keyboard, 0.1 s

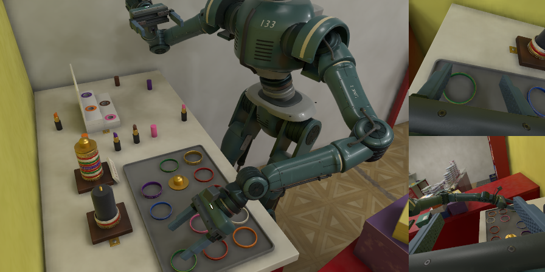R -124 321 982, 48 7 -88, -88 8 -47, 110. L -54 644 485, -78 54 -32, -39 0 92, 75. Base. Camera 703, 0 59 81, 100 0 0

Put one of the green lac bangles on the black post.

L> d5 s5 q1
